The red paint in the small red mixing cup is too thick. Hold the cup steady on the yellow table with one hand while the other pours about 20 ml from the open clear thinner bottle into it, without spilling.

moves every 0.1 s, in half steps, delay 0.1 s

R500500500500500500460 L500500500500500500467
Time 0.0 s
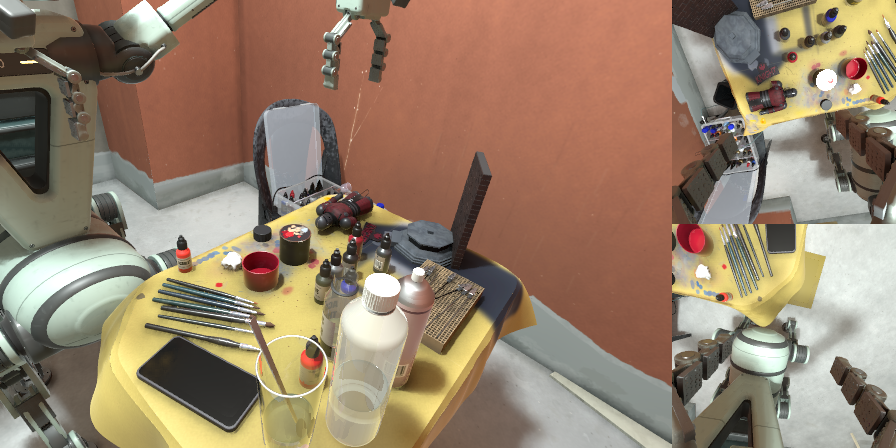C532 R413546351500600500435500424116e351505296 L512533421500600500436500424116e459486487

R506502499498498498460 L496504497498502500500
R517508497497496493460 L492512490496506499500
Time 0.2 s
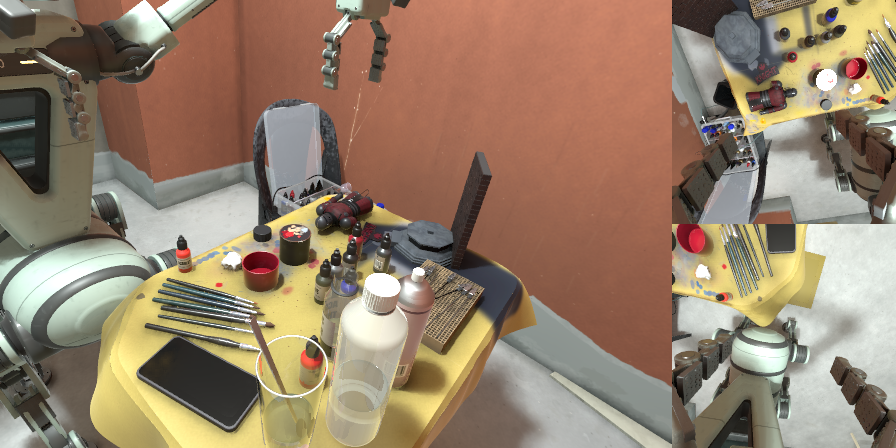C532 R414546351500600500436500424116e351505296 L512533421500600500435500424116e459486487

R536516494496490487500 L485526483494510497500
R552524491496486479500 L476540475492514497500
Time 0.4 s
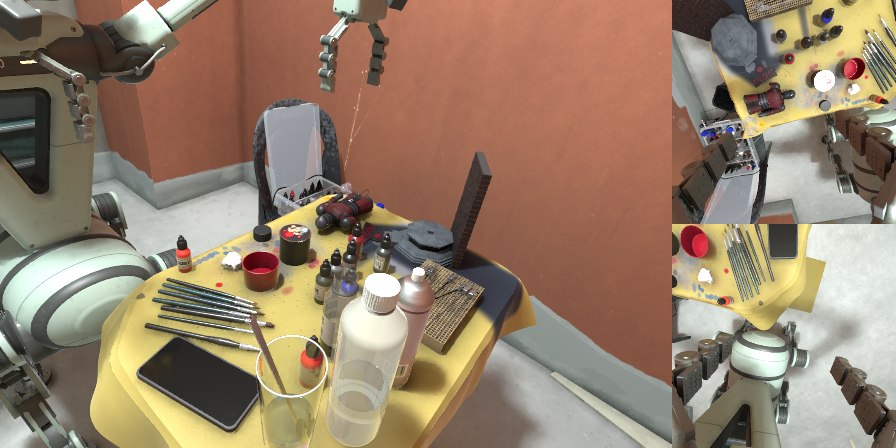C532 R416548350504600499437501422115e352506296 L511535420501600498433499426115e459486488

R565528492493484472460 L471548470491518496500
R569528490491482470500 L467552468489520494500
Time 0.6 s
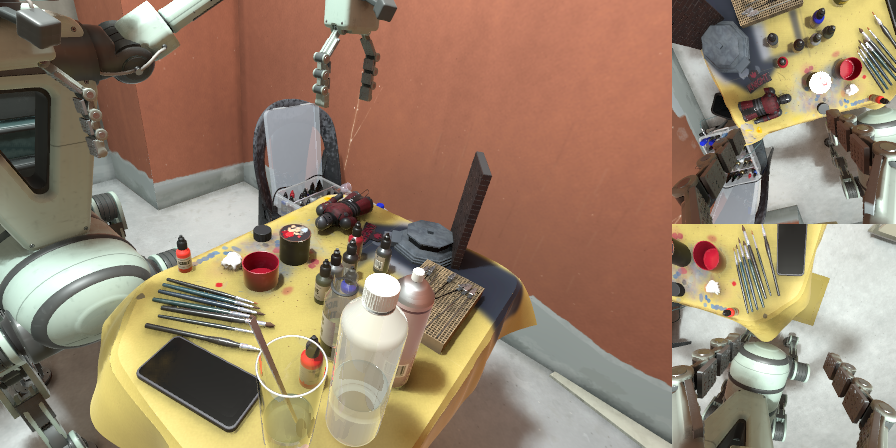C532 R421550350510600498441504419102e353508295 L509539418502600496430498429101e460488490

R571530489491480470500 L468552466489522494500
R571532489493480470500e501526492 L468552466489522496500
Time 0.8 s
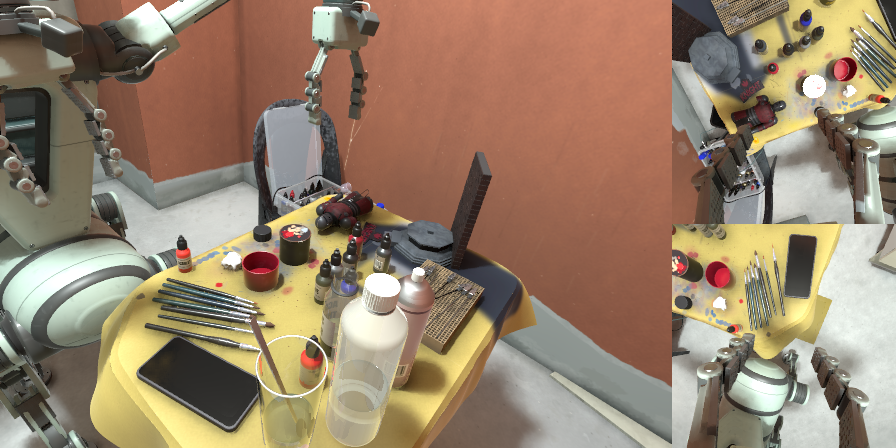C532 R431554348524597495449508414073e354510295 L504546413504599491423497436083e460491492

R571530489493482470500 L466554465489520496500
R571530489491482470500 L466554465489520496500
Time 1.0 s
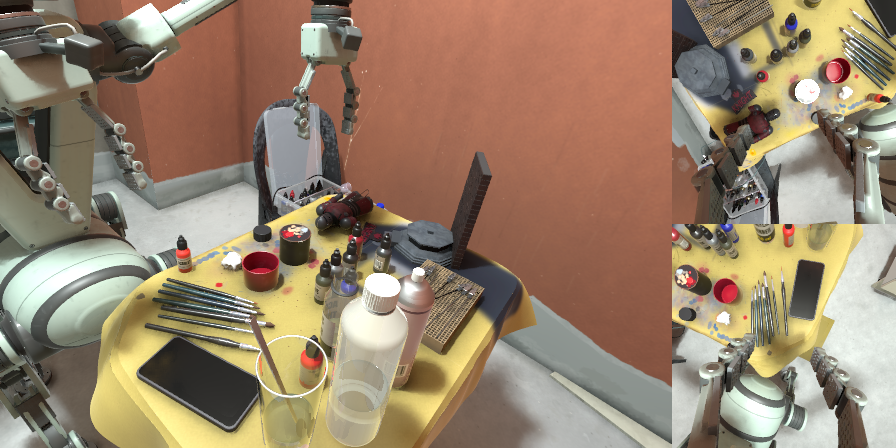C532 R439557347534594495457511410072e355513294 L501552409505599487418497443083e461493494

R571530489491482470500 L468552466489522496500
R571530489493480470500 L468552466489522496500
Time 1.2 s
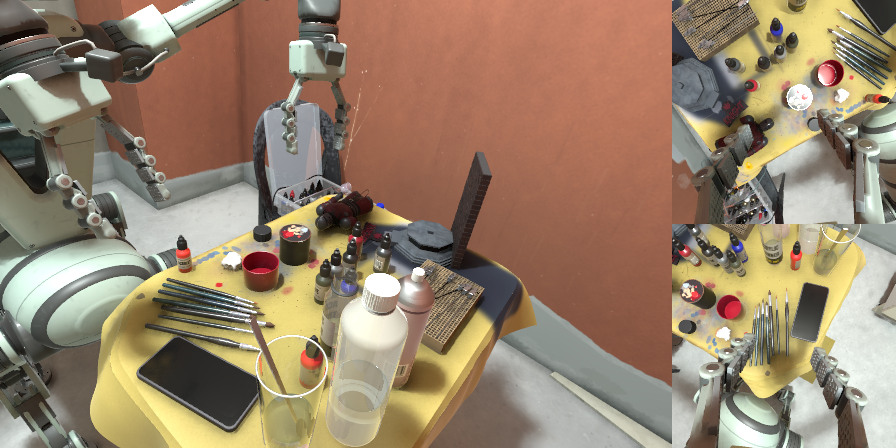C532 R446561346544589495465512407072e356517293 L497558405506598482414496450083e462495495

R571530489494480468500 L467552468487520495500
R571530489492482468500 L467552468489520494500
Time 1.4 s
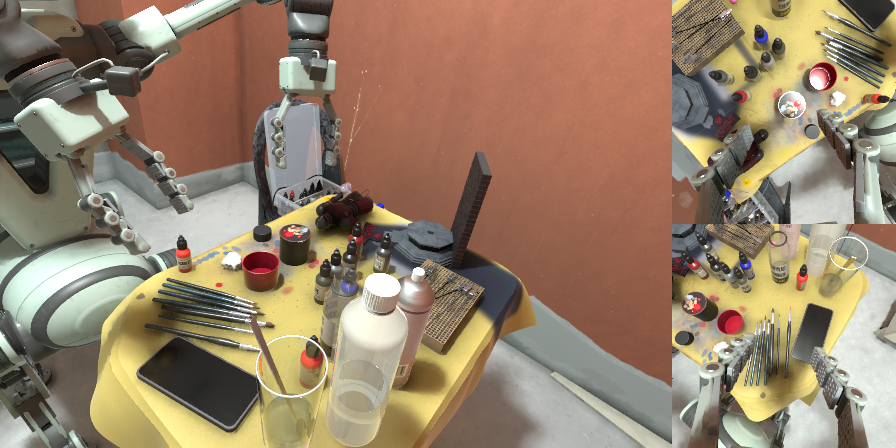C532 R455564345554584496473513405072e357521293 L493564401506597477410496457083e463498496

R571528489491482470500 L466552465489520494500
R571528489493480470500 L466554465489522496500
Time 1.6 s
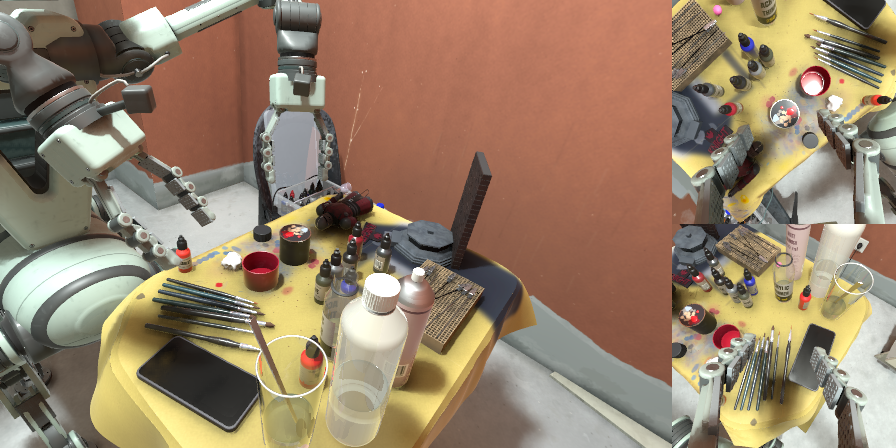C532 R462567344564577498481513403072e357526292 L490570397507596473407497465083e464500496

R571530491493480470500 L467554468489522496500
R569530490491482470500 L467552468489520496500
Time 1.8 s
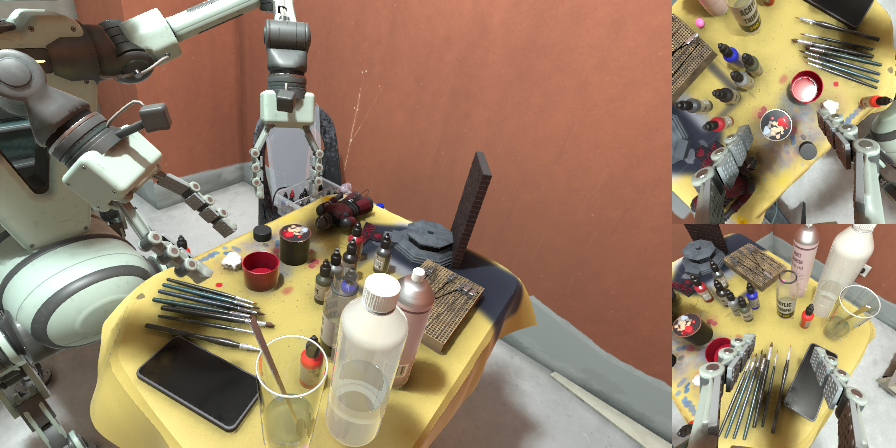C532 R470571342572570501490512401072e358531292 L486576394506595469404497473083e465501495

R571530489492482468500 L467550468489520496500
R571530489494480468500 L469548468489520494500
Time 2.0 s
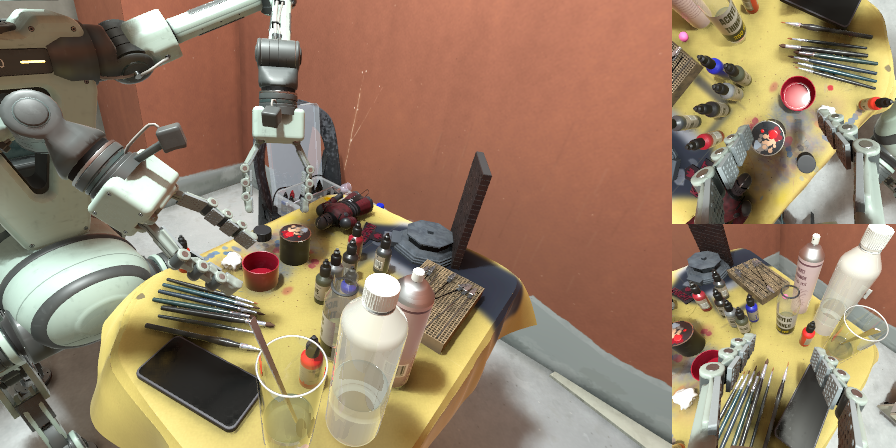C532 R478574342579562504498509400072e359536292 L482582390505593464402498480083e467503494

R567528490493482470500 L476540475491516496500
R563526489493482472500 L483528485492510499500
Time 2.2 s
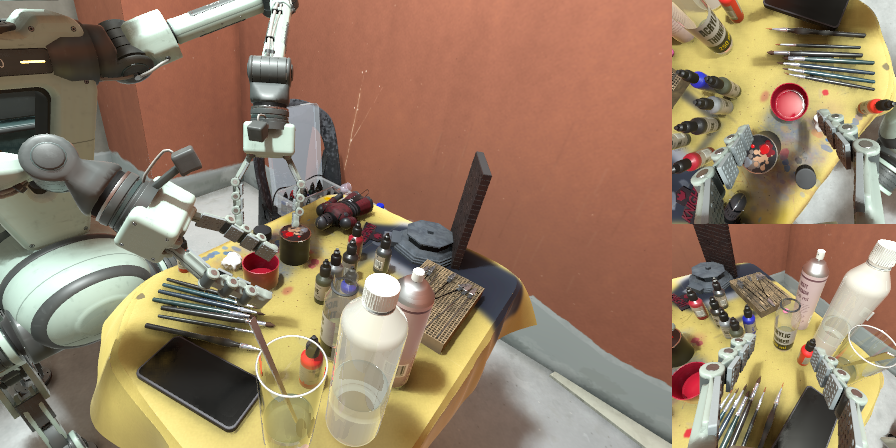C532 R486577340585553509507506400072e360542293 L479587386504592460401499488083e468504492

R552522491494486477500 L492514490496506499500
R536516494495490483500 L497504495
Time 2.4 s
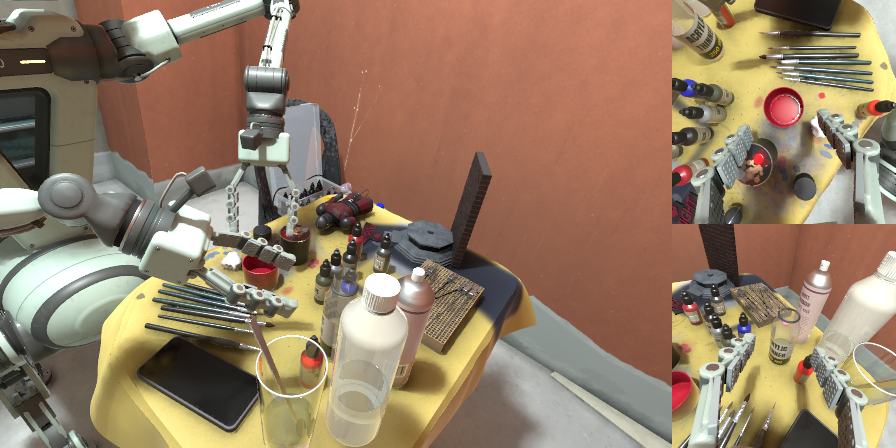C532 R493580339589544513514502401072e362546294 L477590385503591458400500491083e469505491

R519508497
R507504497499498496500
